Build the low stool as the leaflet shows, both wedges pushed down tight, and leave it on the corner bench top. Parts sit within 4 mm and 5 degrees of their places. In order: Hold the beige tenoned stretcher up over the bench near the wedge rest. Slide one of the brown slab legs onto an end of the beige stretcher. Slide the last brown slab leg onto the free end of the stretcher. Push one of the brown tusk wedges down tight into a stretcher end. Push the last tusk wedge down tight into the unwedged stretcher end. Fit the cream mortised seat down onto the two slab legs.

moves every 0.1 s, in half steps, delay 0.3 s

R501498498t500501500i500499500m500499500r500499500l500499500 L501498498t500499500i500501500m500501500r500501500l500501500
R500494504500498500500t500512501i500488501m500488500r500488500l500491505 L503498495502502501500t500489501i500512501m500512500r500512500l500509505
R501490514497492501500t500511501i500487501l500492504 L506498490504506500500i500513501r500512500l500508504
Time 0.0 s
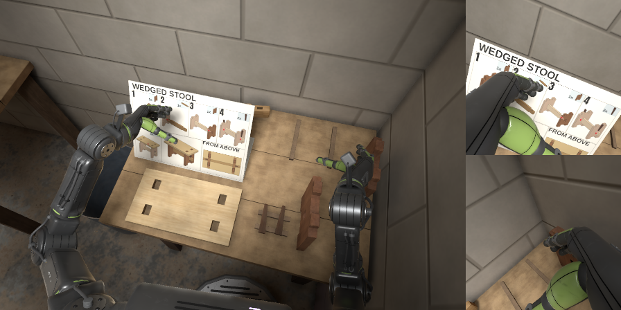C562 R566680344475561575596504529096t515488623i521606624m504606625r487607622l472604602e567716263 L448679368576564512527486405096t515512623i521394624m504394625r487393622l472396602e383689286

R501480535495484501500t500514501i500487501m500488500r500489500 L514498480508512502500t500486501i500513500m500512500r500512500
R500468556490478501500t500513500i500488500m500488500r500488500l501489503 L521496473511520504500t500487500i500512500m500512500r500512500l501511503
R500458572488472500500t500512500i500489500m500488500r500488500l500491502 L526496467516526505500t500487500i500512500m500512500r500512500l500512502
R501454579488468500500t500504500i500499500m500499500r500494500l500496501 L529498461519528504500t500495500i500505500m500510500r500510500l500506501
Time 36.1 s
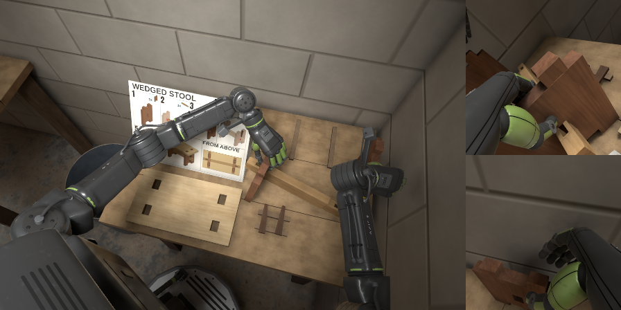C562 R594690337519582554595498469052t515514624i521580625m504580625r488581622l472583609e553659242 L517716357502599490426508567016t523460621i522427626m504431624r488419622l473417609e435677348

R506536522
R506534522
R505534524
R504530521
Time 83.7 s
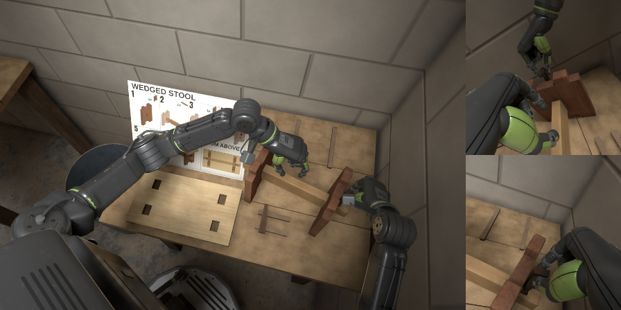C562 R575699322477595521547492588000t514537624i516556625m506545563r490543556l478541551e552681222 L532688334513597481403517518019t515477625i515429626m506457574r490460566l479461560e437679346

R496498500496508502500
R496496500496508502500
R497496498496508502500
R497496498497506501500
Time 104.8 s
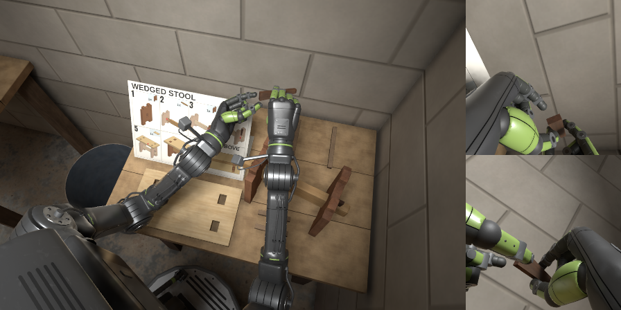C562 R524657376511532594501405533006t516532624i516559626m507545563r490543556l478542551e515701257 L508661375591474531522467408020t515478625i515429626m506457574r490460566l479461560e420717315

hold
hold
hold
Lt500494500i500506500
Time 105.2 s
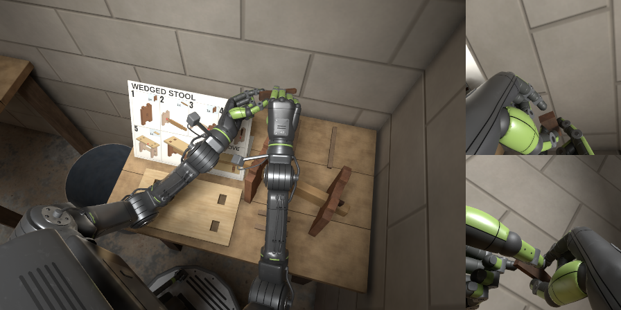C562 R524657376511532594501405533006t516532624i516559626m507545563r490543556l478542551e515701257 L512659377591474532522467408020t515478625i515429626m506457574r490460566l479461560e424715317

hold
Lt500494500i500507500
Lt500495500i501507500
Lt500495500i501507500
Lt500495500i501507500
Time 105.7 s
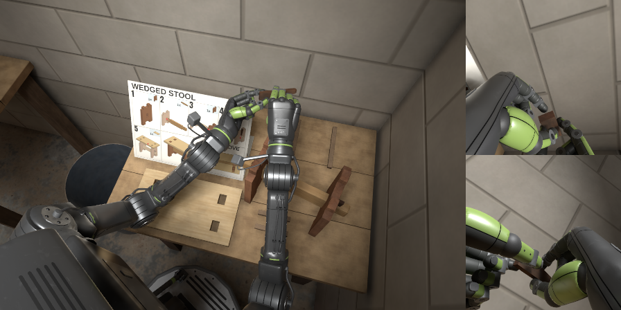C562 R524657376511532594501405533006t516532624i516559626m507545563r490543556l478542551e515701257 L512659377591474532522467408013t515473625i515433626m506457574r490460566l479461560e424715317

Lt500495500i501507500
Lt500495500i501507500
Lt500495500i501507499
Lt500495498i501507497
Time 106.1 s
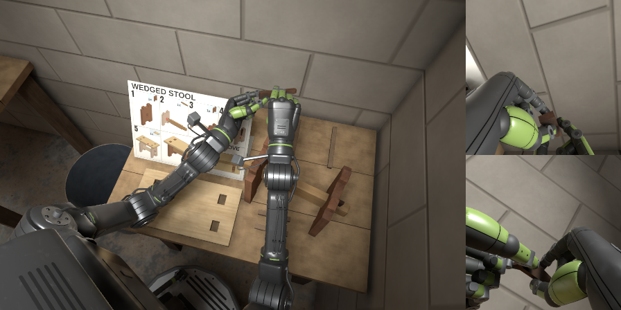C562 R524657376511532594501405533006t516532624i516559626m507545563r490543556l478542551e515701257 L512659377591475532522467408003t515467625i516442626m506456574r490460566l479461560e424715317

Lt501487495i502513494m500500498r500500498l500500498
Lt502479492i503519491m500500497r500500497
Lt502479492i503520491m500500497l501500497
Lm500500497r500500497
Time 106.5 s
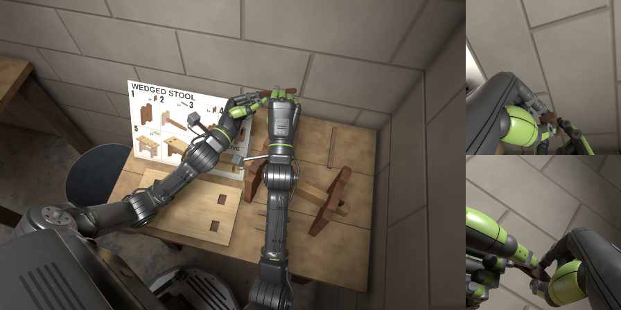C562 R524657376511532594501405533006t516532624i516559626m507545563r490543556l478542551e515701257 L512659377591475532522467408000t515466625i517445626m506456574r490460566l479461560e424715317

Lm500500497r500500497l501499497
Lm500500497
Lm500500497r500500497l500500498
Rt500505499i500494498 Lm500500497l500500498
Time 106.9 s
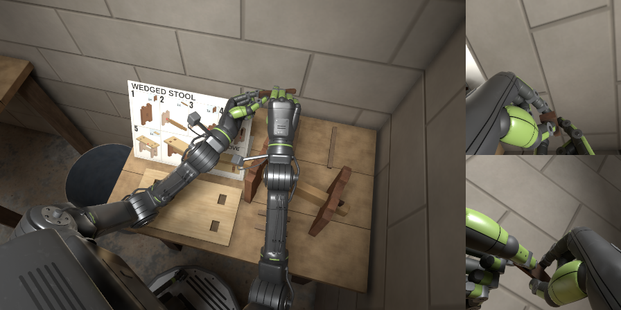C562 R524657376511532594501405532006t517531624i516559626m507545563r490543556l478542551e515701257 L512660377591475532522466408000t516464624i520445626m506456570r490460562l479461557e424715317

Rt499500500i500499500 Lt502481493m500500497r500499497l500500498
Rt500498500i500502500
Rt500496500i500505500 Lm500499497l500499498
Rt500490499i500512499m500500502r500499502l500499501 Lt503481493r499499498
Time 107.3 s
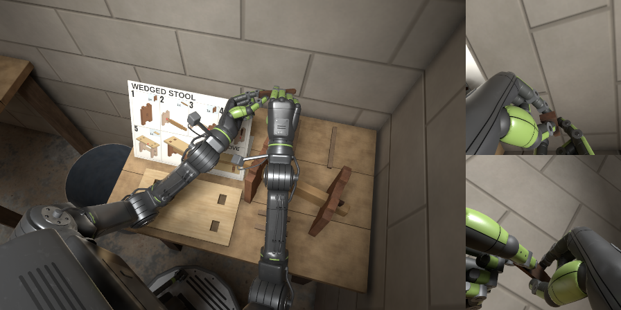C562 R524657376511532594501405532007t517531625i516559626m507545563r490543556l478542551e515701257 L512659377591475532522466408000t516464624i520445626m506456566r490460559l479460554e424715317

Rt499489500i499515499m500498506r500498506l501497503
Rt498494500i499510500m500500506r500499504l501498505 Lt506481493i500520491r500499499l500499499
Ri499503500m499500506r500498504
Rm499500505r500499505l500500502
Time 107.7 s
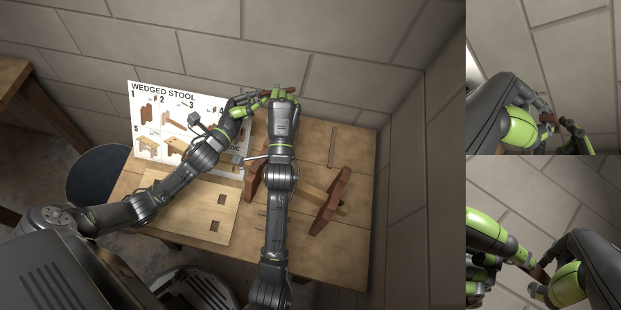C562 R524657376511532594501405533018t517524624i516568625m507545564r490542557l478541551e515701257 L512659377591475532522467408000t514464624i520445626m506455563r490459557l479459552e424715317

Rm500499504l500501503
Ri500499500m500499503r500501503
Rr500500502l500500502
Rr500500501l500500501
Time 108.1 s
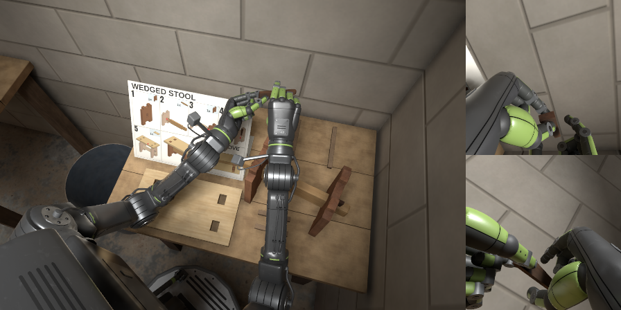C562 R524657376511532594501405533024t515520624i515574625m506544572r490540563l478539556e515701257 L512659377591474532522467408000t516464624i517445626m506455563r490458556l478458551e424715317

hold
Rl501500501
R500496496
hold
Rl500499501
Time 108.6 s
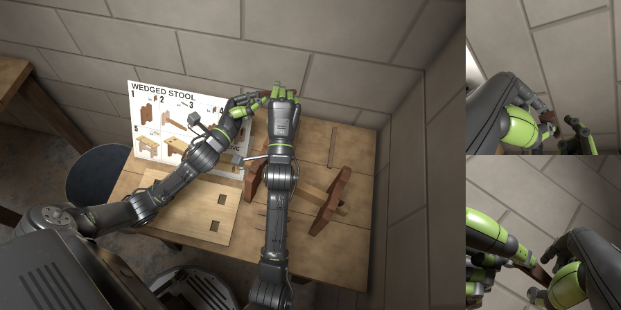C562 R524657376511532594501405533023t515520624i515574625m506543574r490540566l479540559e515701257 L512659377591475532522467408000t516464624i517445626m506455563r490458556l478458551e424715317

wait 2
R497494485
R496488467e511508481
R493484448499500502500e513516470 L497500498502502504500
R487488435497500505500e501526466 L491502499505506507500
R470514432491502511500 L483508502508510514500
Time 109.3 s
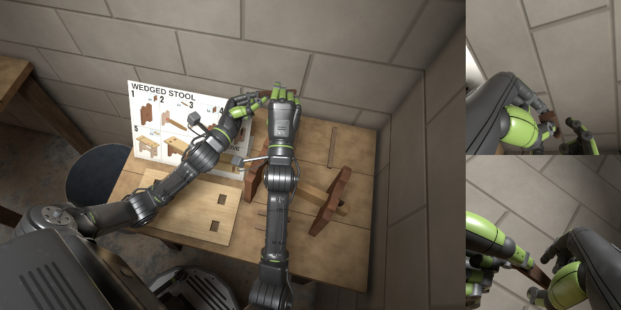C562 R524656374511532594501405532023t515520624i515574625m506543574r490540566l478539560e515701257 L512659377591475532522467408000t516464624i517445626m506455563r490458556l478458551e424715317

R453544438484502516500e458548462 L475514507509514521500
R445562443479502520500e466542455 L469518510511516525500
R443568446475502523500e481532452 L468518511514518527500
R447570448475502523500e496524451 L471518511513520529500
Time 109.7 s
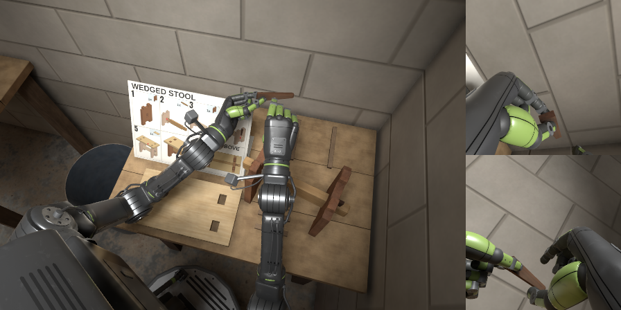C562 R519658361509538592507407537023t515520624i515574625m506543574r490540566l478539560e513708249 L510661377595481525520472406000t516464624i517445626m506455563r490458556l478458551e419715320

R450572446475502523500e510518450 L472518509513520529500
R453574445475500523500e526510448 L473518507513520529500
R455576446474496522500e538500450 L473518507513520529500
R458580448472494521500e536498454 L475518507513518529500
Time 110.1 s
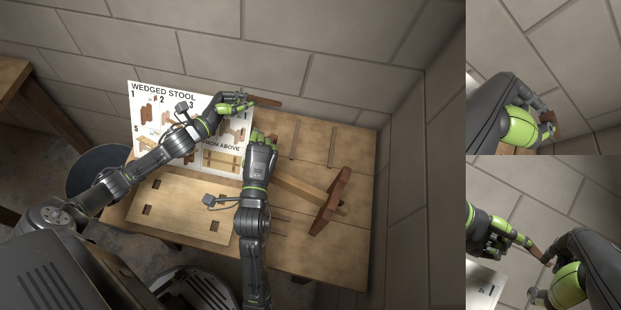C562 R507674349503555584522418553023t515520624i515574625m506543574r490540566l478539560e508716239 L504666379599499511511485402000t516464624i517445626m506455563r490458556l478458551e402709332

R463580448470492520500e519504455 L478518501513518529500
R467580449469490521500e497510457 L483518497513518529500
R471580451469488521500e496510459 L485516494515518530500
R473580454470486520500 L491518488514518531500
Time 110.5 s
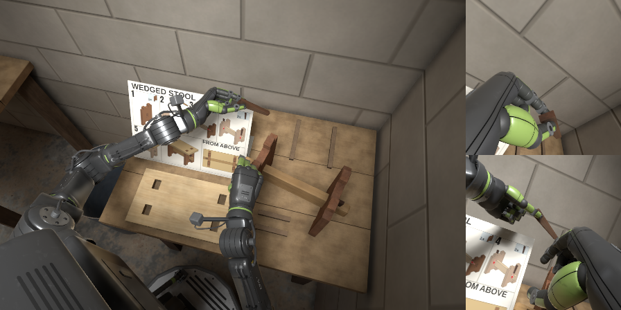C562 R497692338491570571533435568023t515520624i515574625m506543574r490540566l478539560e514717228 L498672380598521498499495400000t516464624i517445626m506455563r490458556l478458551e387698342

R477580456471486518500 L494520483512518530500
R478578457471486518500 L498520480512516530500
R477576456471486518500 L502518476511516532500
R480564463476488514500 L506518469511516532500
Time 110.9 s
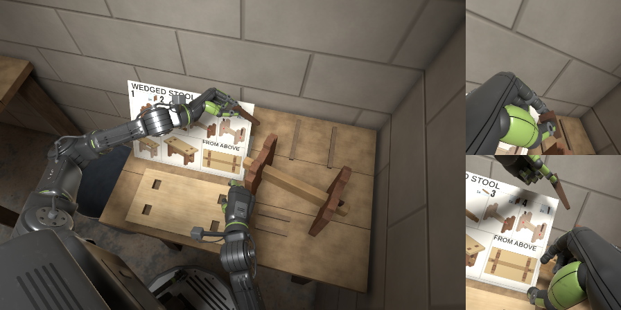C562 R490711327474581552534457584023t515520624i515574625m506543574r490540566l478539560e514719218 L495677379590543488485504401000t516464624i517445626m506455563r490458556l478458551e379687348

R485550470482490511500 L508520466511516532500
R490534481486494508500 L513520461511514532500
R494522487490496506500 L516520461511514532500
R497508494 L517522459511514532500
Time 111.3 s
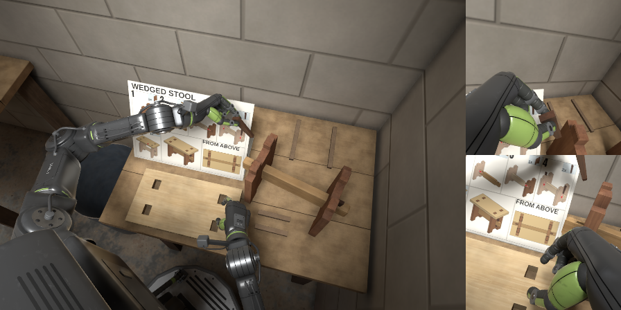C562 R485727318460586533530478593023t515520624i515574625m506543574r490540566l478539560e516719211 L495683373575564483472507404000t517464624i517445626m506455563r490458556l478458551e380681352

L517522459511514532500
L517520459511514532500e550484513
L519520463511512529500
R499498497 L530520480509508521500
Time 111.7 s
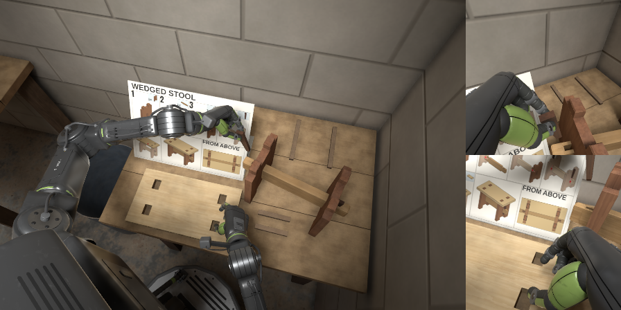C562 R483731316456586527528485595023t515520624i515574625m506543574r490540566l478539560e517718210 L498689365555581482460506408000t517464624i517445626m506455563r490458556l478458551e388679355

L540520498505506512500t502481492r499499499
L535514507
L523506509
L510500503
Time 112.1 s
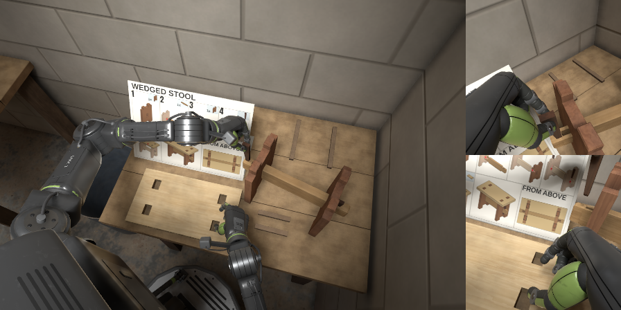C562 R483731316457586527528485595023t515520624i515574625m506543574r490540566l478539560e517718210 L503694360538591484452504412000t517464624i517445626m506455563r490458556l478458551e399677356

hold
hold
hold
hold
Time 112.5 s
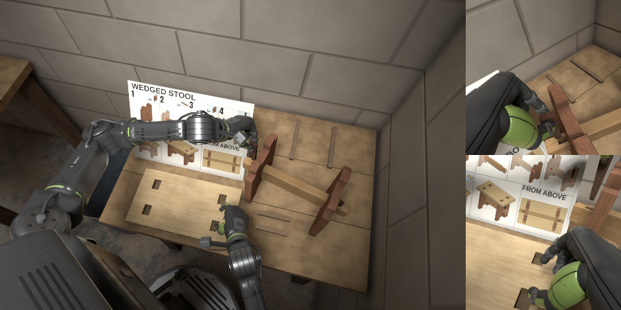C562 R483731316456586527528485595023t515520624i515574625m506543574r490540566l478539560e517718210 L507696362536592484451504413000t516464624i517445626m506455563r490457556l478458551e405677356

hold
R501498498
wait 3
L499500497
L500504496
L501508494
L501508491
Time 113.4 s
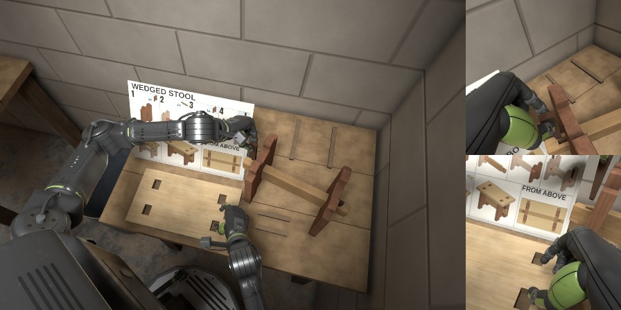C562 R484731316456586527528485595023t515520624i515574625m506543574r490540566l478539560e517718210 L507696361537592484451504413000t516464624i517445626m506455563r490457556l478458551e405677356

L501508491
L502508492
L501508494
L500506496
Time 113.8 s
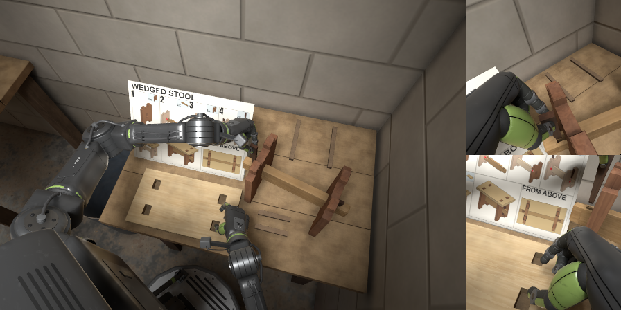C562 R484731316456586527528485595023t515520624i515574625m506543574r490540566l478539560e517718210 L507698361537592484451504413000t516464624i517445626m506455563r490457556l478458551e405678356

L500502496
hold
hold
hold
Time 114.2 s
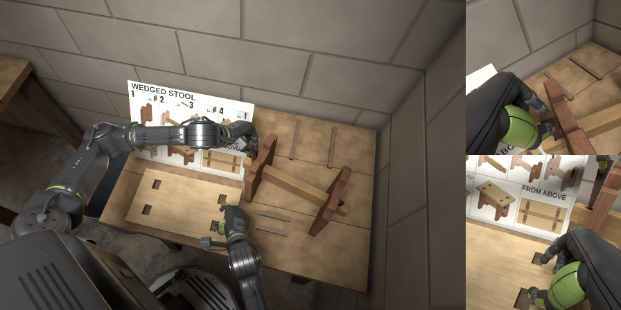C562 R484731316456586527528485595023t515520624i515574625m506543574r490540566l478539560e517718210 L508700360537592484451504413000t516464624i517445626m506455563r490457556l478458551e405679355

L498500499503500499500
L500502500
L500504500
L501506498
L501508498
L499506497
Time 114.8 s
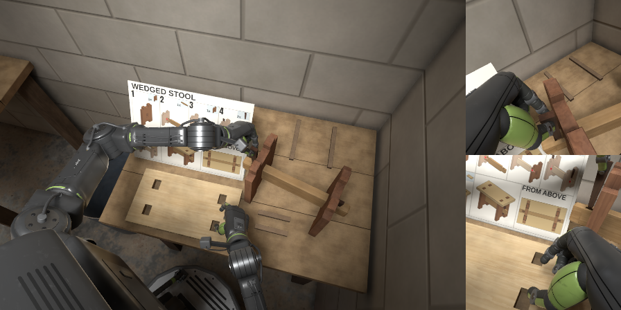C562 R484731316456586527528485595023t515520624i515574625m506543574r490540566l478539560e517718210 L508701360537592485451505413000t516464624i517445626m506455563r490457556l478458551e405680355

hold
L499500497
hold
L499498497
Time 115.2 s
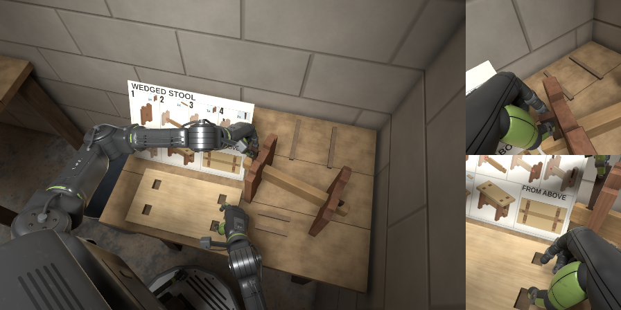C562 R484731316456586527528485595023t515520624i515574625m506543574r490540566l478539560e517718210 L508703360537592485451505413000t516464624i517445626m506455563r490457556l478458551e405681355

L499498497t503478491i504524488
L499506497t504469486i506532482
L499514497502500501500t505468485i507533481
L502522497t505467484
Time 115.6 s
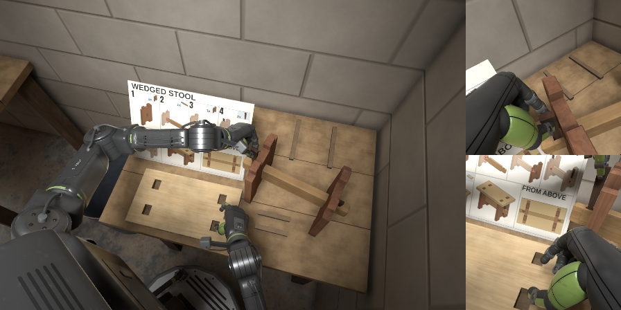C562 R484731316456586527528485595023t515520624i515574625m506543574r490540566l478539560e517718210 L508703360537592485451505413000t516464624i517445626m506455563r490457556l478458551e405681354

L503528495502500501500i507533481
L503530495
L500528496
L499526497
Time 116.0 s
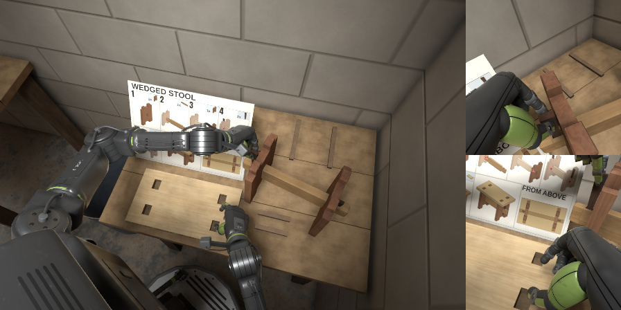C562 R484731316456586527528485595023t515520624i515574625m506543574r490540566l478539560e517718210 L508707360536592485451505413000t516464624i516446625m506455563r490457556l478458551e404682354

L499522497
L499522497499500497500
L499522497e492504498
L498518499
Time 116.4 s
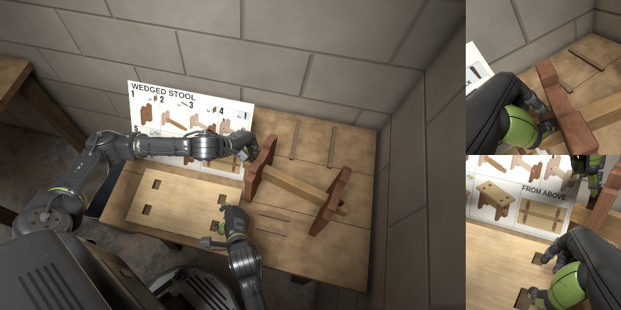C562 R484731316456586527528485595023t515520624i515574625m506543574r490540566l478539560e517718210 L508714360536592486451505413000t516464624i516446625m506455563r490457556l478458551e404685352

L498514499
L499510497
L499506497
hold
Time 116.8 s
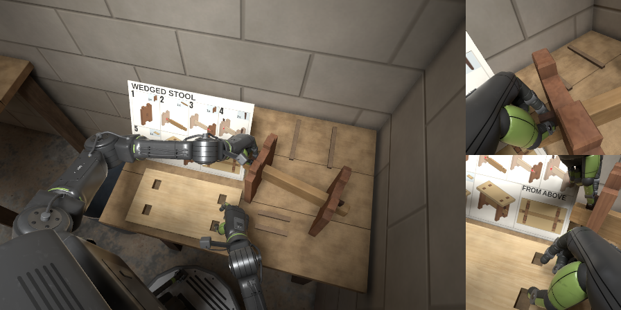C562 R484731316457586527528485595023t515520624i515574625m506543574r490540566l478539560e517718210 L508718360537592485451506413000t516464624i516446625m506455563r490457556l478458551e403687352

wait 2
L499500497
L499504497
hold
R500500500
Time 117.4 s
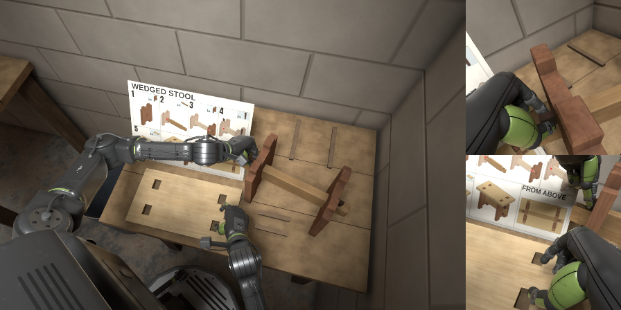C562 R484731316456586527528485595023t515520624i515574625m506543574r490540566l478539560e517718210 L508720360537592485451506413000t516464624i516445625m506455563r490457556l478458551e402687351

hold
hold
L499504497
L498508499
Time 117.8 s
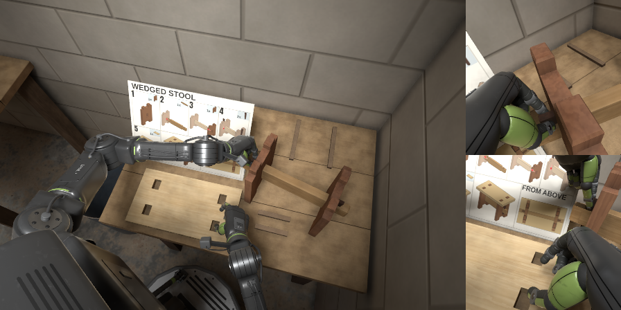C562 R484732316457586527528485595023t515520624i515574625m506543574r490540566l478539560e517718210 L508720360537592485451506413000t516464624i516445625m506455563r490457556l478458551e402688351

hold
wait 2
L499504497500500500500t501483494i503518492
L497500498t500499500i500501500
Lt500502500i499498500
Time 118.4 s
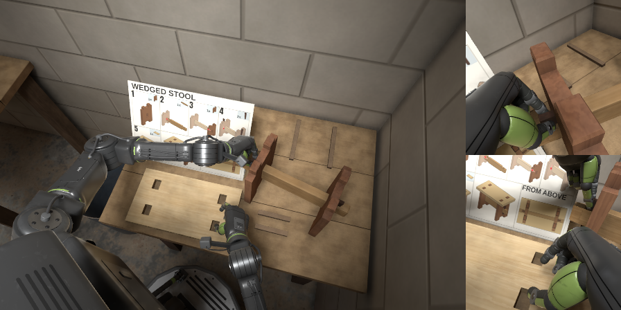C562 R484731316456586527528485595023t515520624i515574625m506543574r490540566l478539560e517718210 L508720360538591485451506413000t516464624i516446625m506455563r490457556l478458551e402688351

L500498496t499504500i497497500
Lt499510500i498489499m500500502r500501502l500501501
L499496497t499513500i498485499m500503504r500502506l501503503
Lt498508500i498489499m500501507r500501504l501502505
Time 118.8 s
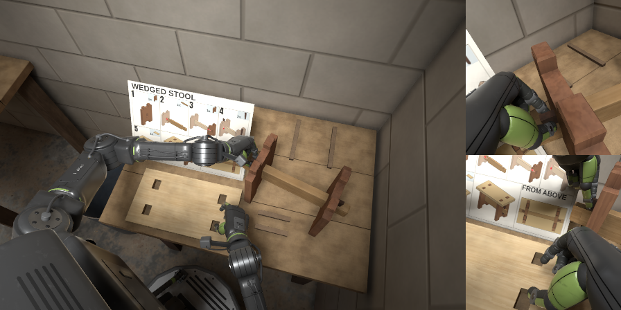C562 R484732316456586527528485595023t515520624i515574625m506543574r490540566l478539560e517718210 L508721360538591485451506413002t517466624i517443626m506455563r490457556l478458551e402688351

R499498497 Lt499502500i499496500m500500504r500502504
Lm500500506r500501505l500500502
L501496498m500500505l500499503e505526484
Lr500499503e508552466
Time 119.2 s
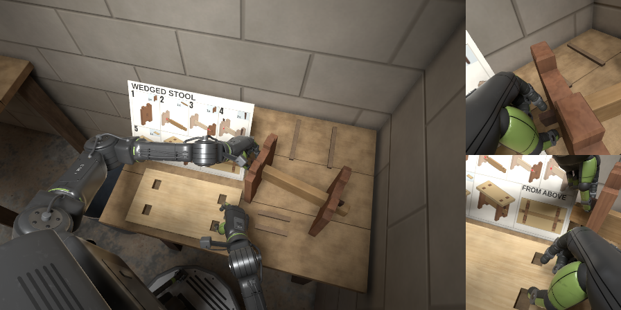C562 R484731316457586527528485595023t515520624i515574625m506543574r490540566l478539560e517718210 L508721359538591485451506413019t515477624i515430625m506457568r490459560l479461555e402688351

Lr500500502l500500502e512560456
L499498497503500499500m500499501l500500501e516558452
Lr500500501e521556448
L502496497l501500501e526554443
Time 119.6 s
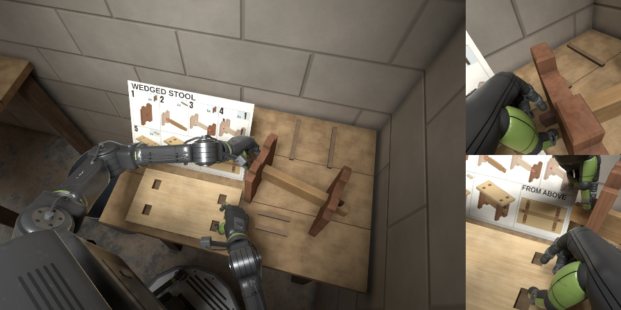C562 R484731316456586527528485595023t515520624i515574625m506543574r490540566l478539560e517718210 L508720360538591485451506413017t515476624i515430625m506457573r490460565l478460558e403693347

Le532550440
Le534546437
Ll500501501e538542434
Le544536433
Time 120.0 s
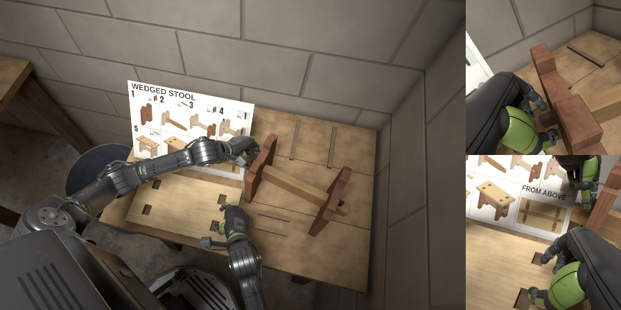C562 R484731316456586527528485595023t515520624i515574625m506543574r490540566l478539560e517718210 L508720360538591486451507413018t515476624i515430625m507456574r490460566l479460559e407705336

Le546528432
Le537516448
hold
hold
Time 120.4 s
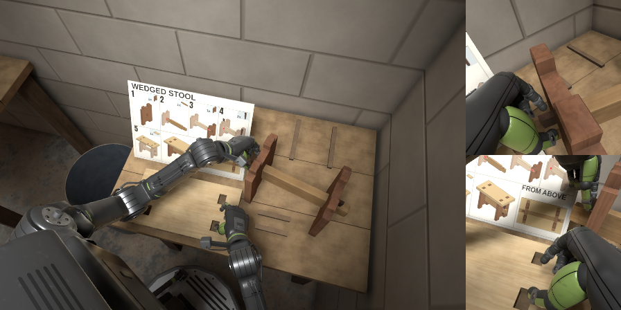C562 R484731316456586527528485595023t515520624i515574625m506543574r490540566l478539560e517718210 L508720360538592486451507413018t515476624i515430625m507456574r490460566l479461560e415715322

hold
hold
R495504504498500499500t500496500i500503500 L491486504t500504500i500497500e490496517
R493512512495498497500t500484500i500515500 L480474507t500516500i500485500e476488537
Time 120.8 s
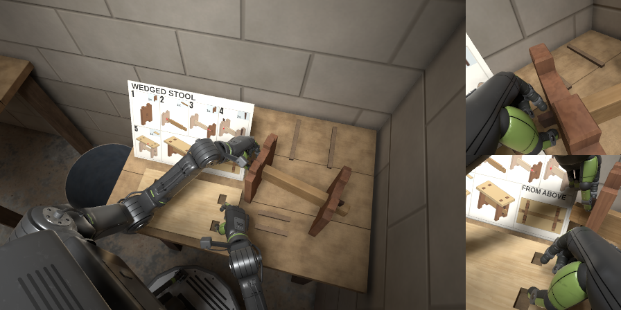C562 R484731316456586527528485595023t515520624i515574625m506543574r490540566l478539560e517718210 L508721359537592486451507413018t515476624i515430625m507456574r490460566l478461560e420717315

R490522525488498493500t500482500i500518500 L465460505499502502500t500522500i500478500e463480552
R488532532484498491500 L450452499498504503500t500518500e462480550
R485532533484496491500 L432456481498506508500e461488531
R488526528486496492500 L421470466494506510500e458498513
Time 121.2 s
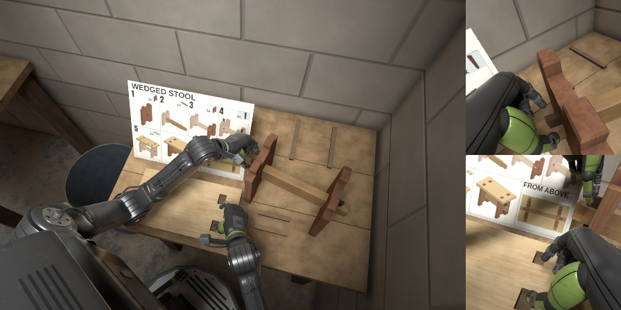C562 R483734318458587524527487595037t515511625i515583626m506543574r490540566l478539560e517718212 L506717360537592486451507413031t515485625i515421626m507456574r490460566l478461560e417716319

R493518519491498495500 L409498477489500507500
R496514511495500497500 L402526498486490504500
R497506505497500498500 L398538505487486499500
L399542504489486498500
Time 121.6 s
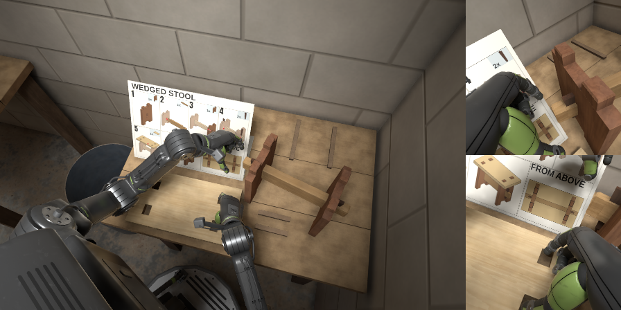C562 R481741325462592512524497597051t515502624i515592625m506543574r490540566l478539560e515718223 L490709356532593482448502414051t515498624i515408625m506456574r490460566l478461560e408713326

L399544495493488500500
L403544483496488500500
R502498497 L405544473500488500500
L407544465503488502500
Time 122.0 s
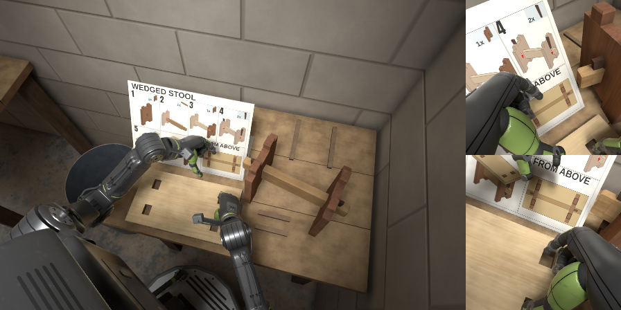C562 R480742326463592510524499597051t515501624i515592625m506543574r490540566l478539560e514718226 L468718357534591477457494410052t515499624i515408625m506456574r490460566l478461560e389717318

L409544461506488501500
L410546460506488501500e423478377
L412546461506490501500e435466377
L414544462506490501500e443456384
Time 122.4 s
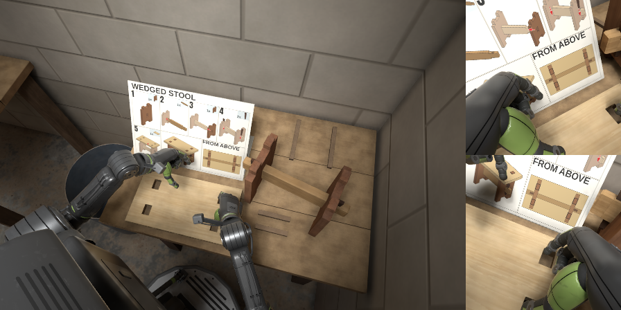C562 R480742326463592510524499597051t515501624i515592625m506543574r490540566l478539560e514718226 L447728351536591481465495406052t515499624i515408625m506456574r490460566l478461560e368717301

L427536467504492500500e464460398
L443528474504492500500e484470417
L462520482e492478447
L477514489e493484468
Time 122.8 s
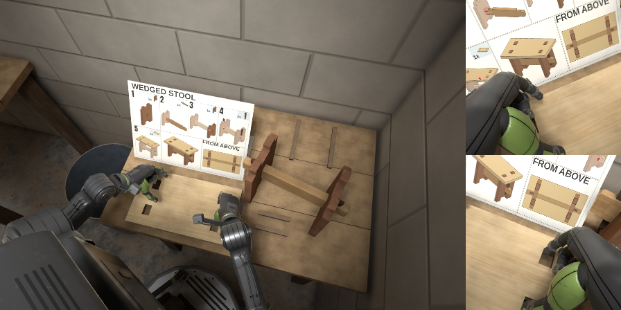C562 R480742326463592510524499597051t515501624i515592625m506543574r490540566l478539560e514718226 L428738343537592488472499404052t515499624i515408625m506456574r490460566l478461560e352710275

L490506494499498502500e496490486
Le498496496
L501498498500500500500
hold
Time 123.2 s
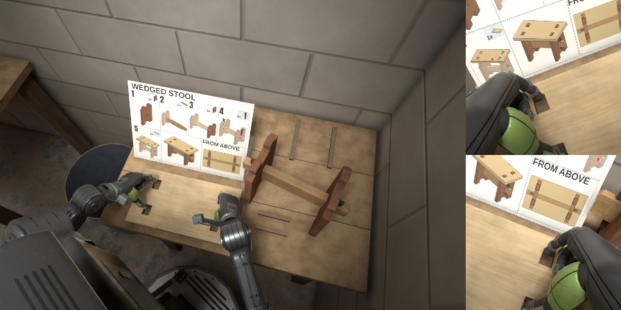C562 R480742326463592511524498597051t515501624i515592625m506543574r490540566l478539560e514718226 L420741340537592491475501403052t515499624i515408625m506456574r490460566l478461560e350704261

hold
hold
hold
L504500498
L505500499
